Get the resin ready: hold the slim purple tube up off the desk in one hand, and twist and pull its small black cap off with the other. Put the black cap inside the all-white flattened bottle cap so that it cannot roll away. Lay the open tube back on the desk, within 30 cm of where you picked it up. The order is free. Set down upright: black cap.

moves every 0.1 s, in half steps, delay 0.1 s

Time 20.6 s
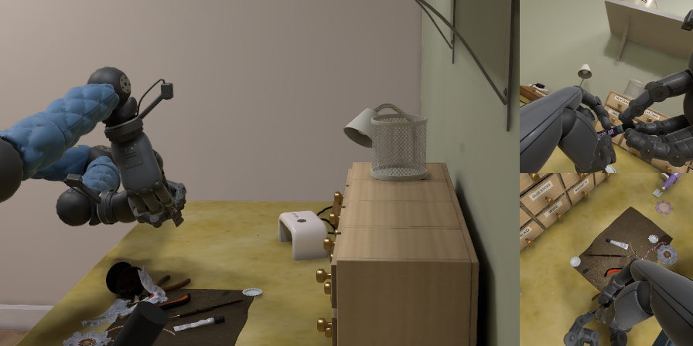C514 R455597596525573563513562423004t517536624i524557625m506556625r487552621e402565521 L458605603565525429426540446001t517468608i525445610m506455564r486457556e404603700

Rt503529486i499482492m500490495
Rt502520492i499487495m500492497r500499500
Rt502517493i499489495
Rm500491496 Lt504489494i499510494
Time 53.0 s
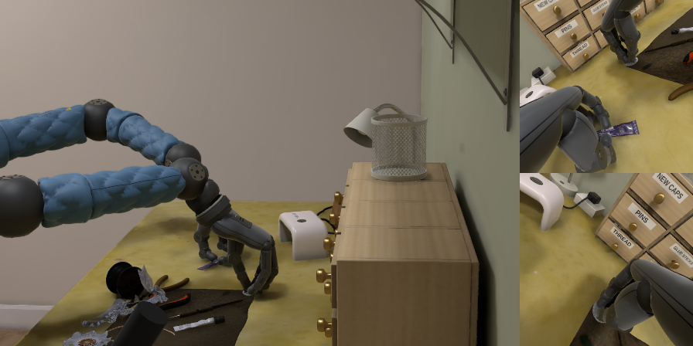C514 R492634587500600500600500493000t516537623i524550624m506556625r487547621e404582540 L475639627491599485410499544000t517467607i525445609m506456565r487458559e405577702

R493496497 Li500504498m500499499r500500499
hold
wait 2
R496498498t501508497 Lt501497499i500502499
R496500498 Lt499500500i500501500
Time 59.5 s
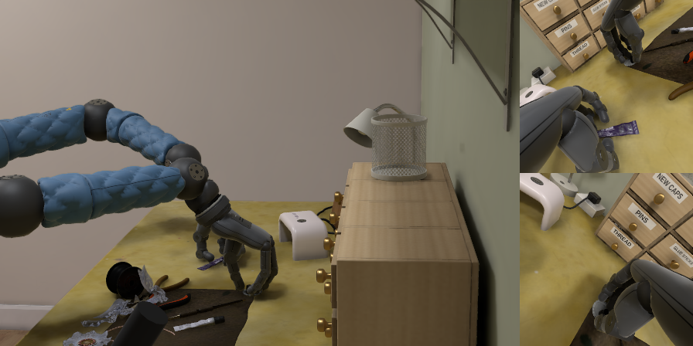C514 R492634587500600500600500493017t515526623i525564626m506556624r487547621e404582540 L475639627491599485410499544013t518474607i526433609m506456575r487460567e405577702

Ri500502500
Ri500502500
Rt502505500i500497498m500505500r500504500 Lt500502500i500499500
Rt502500500i500502498m500513500r498519500 Lt500506500i501495500
Rt502494500i501508499m500515500r498526500
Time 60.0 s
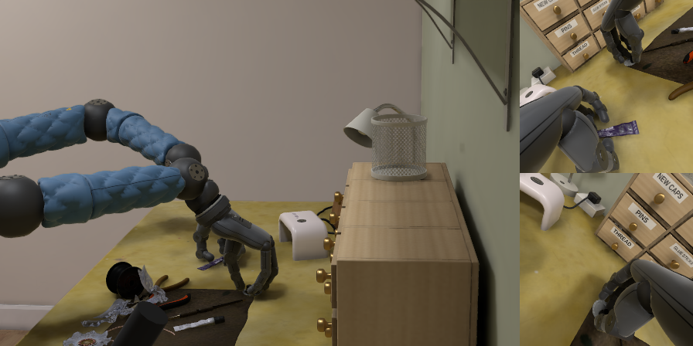C514 R492634587500600500600500493017t516527623i525564625m506558624r487549621e404582540 L475639627491599485410499544014t518475607i526433609m506456575r487460567e405577702

Rt501491500i501511500m500513500r498521500
Rt500493500m500509500 Li500498500
Ri500503500r500505500
Rm500502500
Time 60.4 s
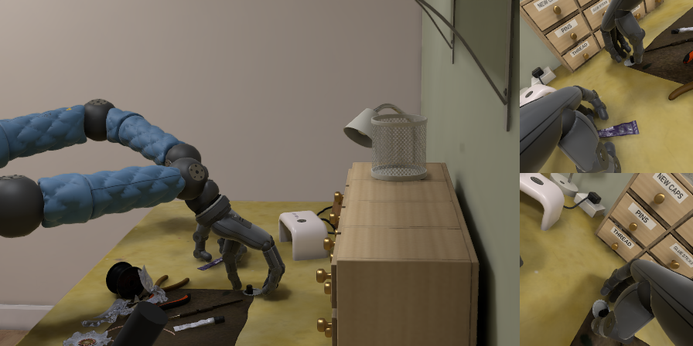C514 R492634587500600500600500493037t517520623i526574625m506573624r485573621e404582540 L475639627491599485410499544021t517480607i526428609m506456575r487460567e405577702

hold
R495496496
R495486496 L496486498
R495470496 L496472498
R494452495502500499500 L497452502497500500500
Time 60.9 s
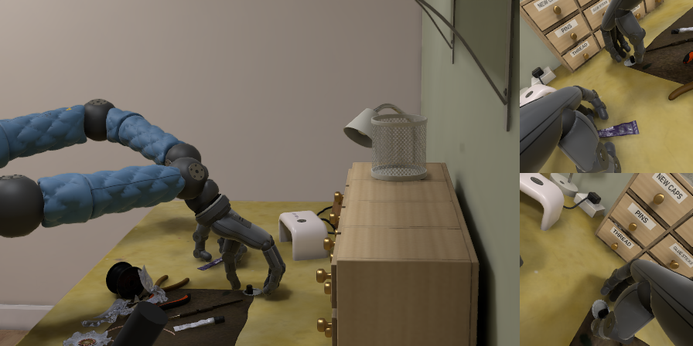C514 R492633587500600500600500493039t517519623i526575625m506575624r485575621e404582539 L475638627491599485410498544021t517480607i526428609m506456575r487460567e405577702

R490438490504500499500 L496436508493500500500
R485432479513500498500 L491430519487500502500e481484518
R478430469525500497500 L488432531478500504500
R474440464525500497500 L487442534476500505500
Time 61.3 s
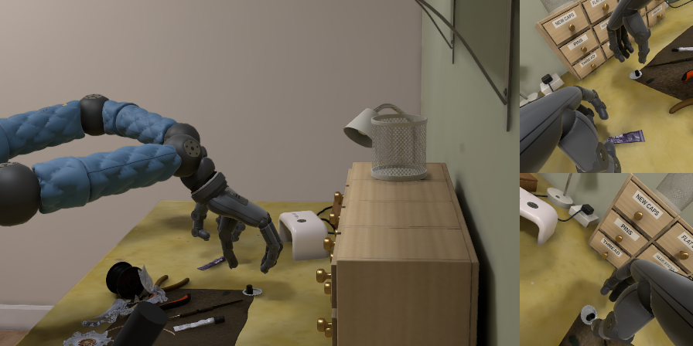C514 R491623586501600503600500494039t517519623i526575625m506575624r485575621e404576533 L474628629491598481410500544021t517480607i526428609m506456575r487460567e402574706

R477452472520500498500 L489454530480500502500
R486472483513500498500 L493472517487500502500
R493486490 L496488505
L497496500
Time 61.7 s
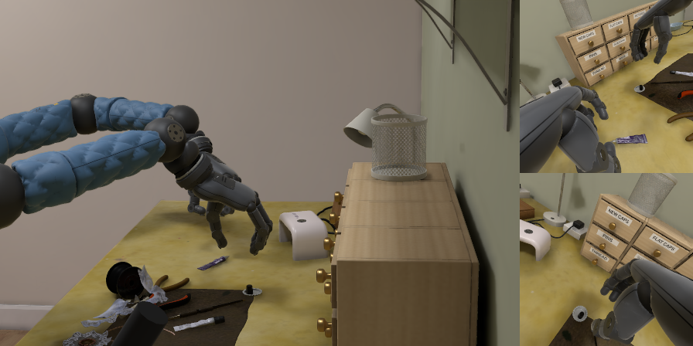C514 R486611580504598520600498493039t517519623i526575625m506575624r485575621e403573516 L472617635488593466410505544021t517480607i526428609m506456575r487460567e395575712

hold
hold
hold
R499498498
R500500500
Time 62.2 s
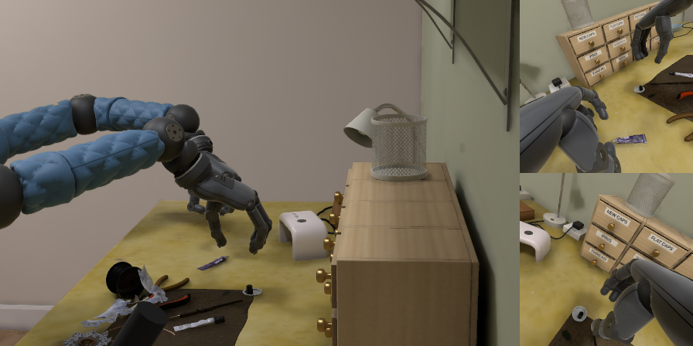C514 R486611580504598520600498493039t517519623i526575625m506575624r485575621e403573516 L472617636488593465410505544021t517480607i526428609m506456575r487460567e395575712

hold
hold
hold
hold
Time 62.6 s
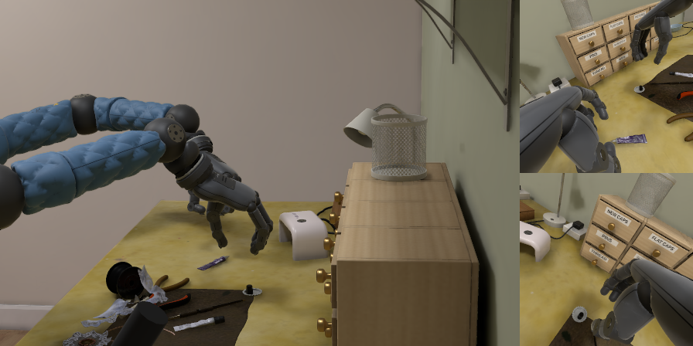C514 R487611580503598520600498493039t517519623i526575625m506575624r485575621e403573516 L472617636488593465410505544021t517480607i526428609m506456575r487460567e395575712

hold
hold
hold
hold
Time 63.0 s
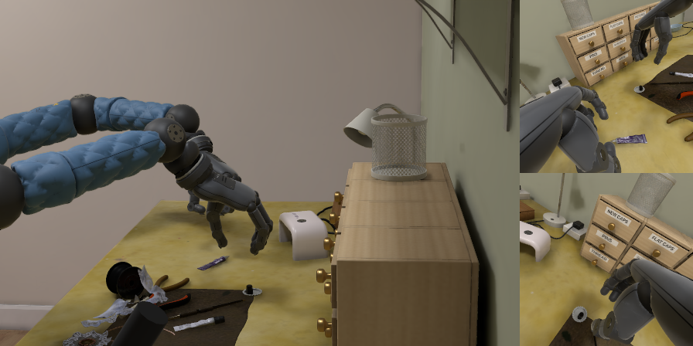C514 R487611580503598520600498493039t517519623i526575625m506575624r485575621e403573516 L472617636488593465410505544021t517480607i526428609m506456575r487460567e395575712

hold
hold
hold
hold
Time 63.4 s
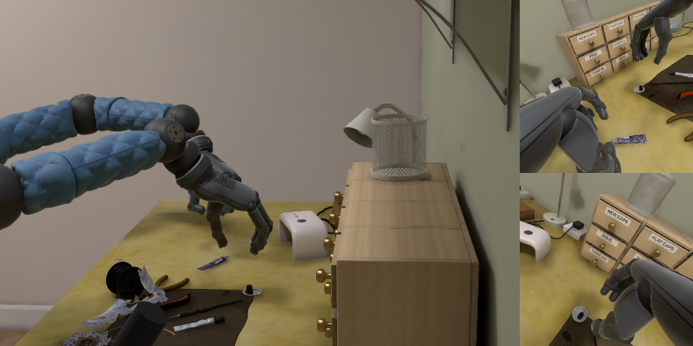C514 R487611580503598520600498493039t517519623i526575625m506575624r485575621e403573516 L472617636488593465410505544021t517480607i526428609m506456575r487460567e395575712

done
